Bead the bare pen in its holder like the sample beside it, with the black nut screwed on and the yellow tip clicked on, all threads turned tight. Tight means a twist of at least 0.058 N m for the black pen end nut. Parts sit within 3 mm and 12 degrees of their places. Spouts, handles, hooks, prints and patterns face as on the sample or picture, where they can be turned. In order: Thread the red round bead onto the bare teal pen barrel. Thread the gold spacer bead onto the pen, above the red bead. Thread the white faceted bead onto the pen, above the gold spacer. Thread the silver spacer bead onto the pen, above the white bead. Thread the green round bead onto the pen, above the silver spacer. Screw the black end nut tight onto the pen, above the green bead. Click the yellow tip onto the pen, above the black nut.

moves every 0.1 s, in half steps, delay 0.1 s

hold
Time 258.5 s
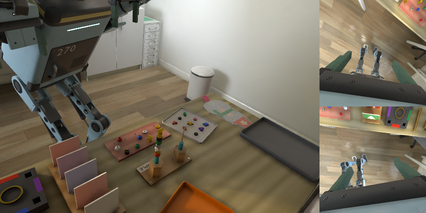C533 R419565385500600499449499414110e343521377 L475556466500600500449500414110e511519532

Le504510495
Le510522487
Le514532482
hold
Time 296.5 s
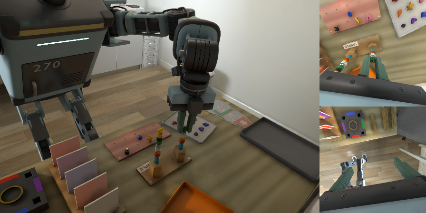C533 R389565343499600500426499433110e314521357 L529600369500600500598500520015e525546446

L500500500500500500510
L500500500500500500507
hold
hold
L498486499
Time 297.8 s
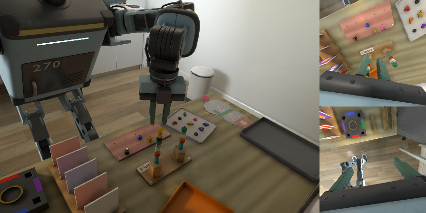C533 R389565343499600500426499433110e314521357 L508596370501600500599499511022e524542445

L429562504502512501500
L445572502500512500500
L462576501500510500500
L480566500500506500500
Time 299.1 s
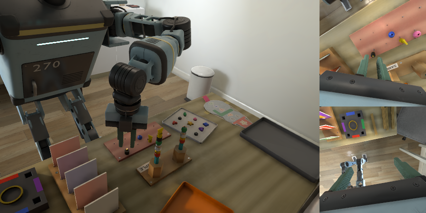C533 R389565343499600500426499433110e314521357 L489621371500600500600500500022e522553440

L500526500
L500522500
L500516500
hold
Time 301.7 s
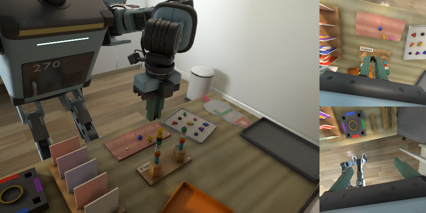C533 R389565343499600500426499433110e314521357 L509592370499600500578501563014e523539446

L565496495500466500500
L563500496500468500500
L558502497498472499500
L542502498499482497500
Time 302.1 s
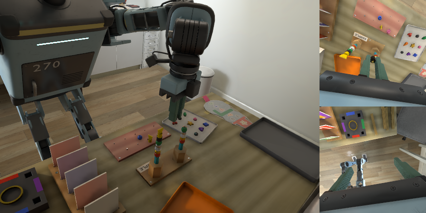C533 R389565343499600500426499433110e314521357 L523590369499600500559500580014e524540446

L524500500501486498500
L509500499500458500500e496490498
L503502499500420500500
L500500500500402500500
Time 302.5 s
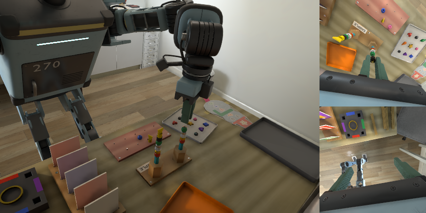C533 R389565343499600500426499433110e314521357 L529591369500600500541500591014e523540446

L500500500500398500500
L500500500502398501500
L500500500502398501500
L500500500500398500500
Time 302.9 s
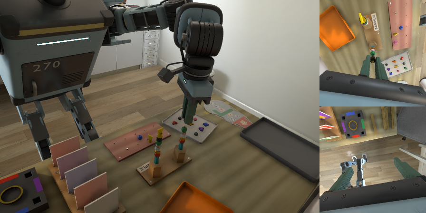C533 R389565343499600500426499433110e314521357 L530591369500600500468500595014e523538446

L499500502500398500500
L499498502500398500500
L500498500500406500500
L500500500500440500500
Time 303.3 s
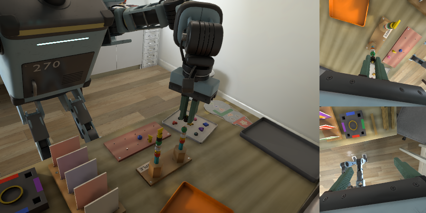C533 R389565343499600500426499433110e314521357 L529591369500600500411500546014e522536446

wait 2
L500500500500500500500
hold
L500502500
L500508500
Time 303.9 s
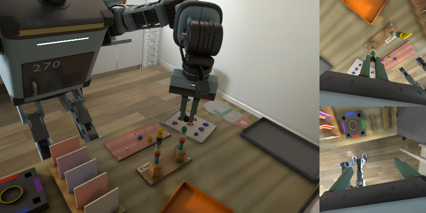C533 R389565343499600500426499433110e314521357 L529591369500600500402500521014e522535446

L500516500
L500520500e500502496
L500520500
L498516499
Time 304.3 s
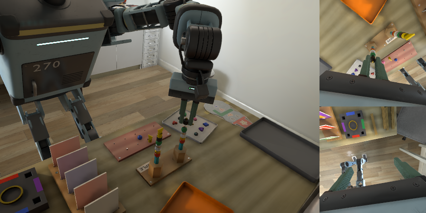C533 R389565343499600500426499433110e314521357 L529594369500600500402500521014e522536446

L500514500
hold
hold
L500502500500546500492
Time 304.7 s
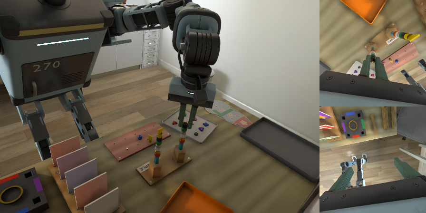C533 R389565343499600500426499433110e314521357 L529596369500600500402500521014e522537446

L500502500500592500500
L500502500500610500500
L501502498500612500500
L501502498500612500500
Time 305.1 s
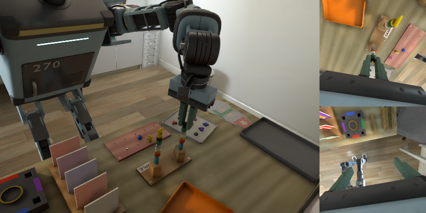C533 R389565343499600500426499433110e314521357 L529596369500600500427501568013e523539446

L501502498500612500500
L500502500500612500500
L500502500500612500500
L500502500500612500500e501504498
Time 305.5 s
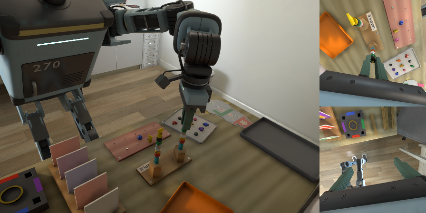C533 R389565343499600500426499433110e314521357 L530596369500600500502500600013e524542446

L499502497500612500500
L499502497500612500500
L498502499499612502500
L498502499497612501500
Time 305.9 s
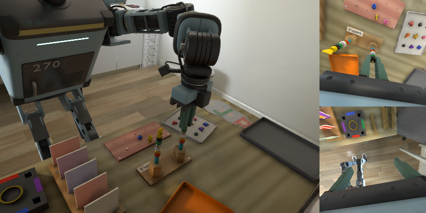C533 R389565343499600500426499433110e314521357 L529596369500600500575499566013e524543445

L498502499497612501500
L498502499499612502500
L498502499499612502500
L498502499499612502500e501504503
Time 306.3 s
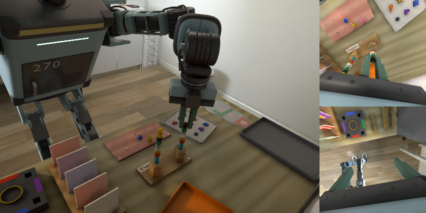C533 R389565343499600500426499433110e314521357 L529596369500600500599500488013e525545446

L498502499499614502500
L498502499499612502500
L497502501499612502500
L497504501499612502500
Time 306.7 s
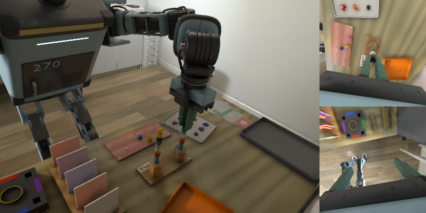C533 R389565343499600500426499433110e314521357 L529596369500600500557500418013e525546446

L499504502499612502500
L499504502499612502500
L499504502500612500500e501500503
L500504500500612500500
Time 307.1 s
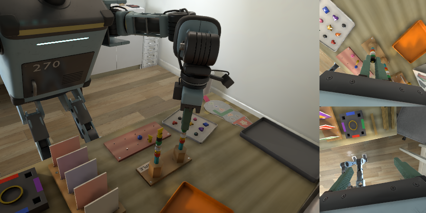C533 R389565343499600500426499433110e314521357 L529596369500600500477500403013e526548446

L500504500500612500500
L500504500500612500500
L500504500500604500500
L500504500502564501500
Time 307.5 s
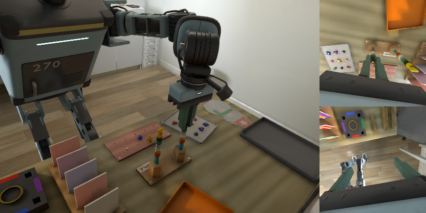C533 R389565343500600500426499433110e314521357 L529596369500600499412500452013e526549446

L500504500502522501500
L500504500500504500500
hold
hold
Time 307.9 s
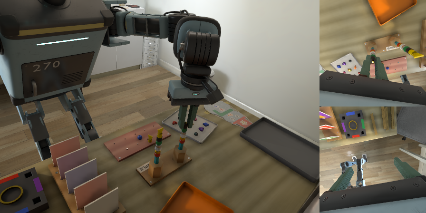C533 R389565343500600500426499433110e314521357 L529596369500600500402500479013e526549446

L500502500500498500510
L500500500502492501508
L500498500500452500500
L500498500500410500500
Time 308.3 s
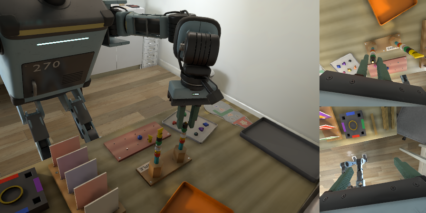C533 R389565343499600500426499433110e314521357 L529597369500600500403500477021e526549446

L500498500500392500500
L500500500500390500500e497488501
L500500500500388500500
L500498500500388500500
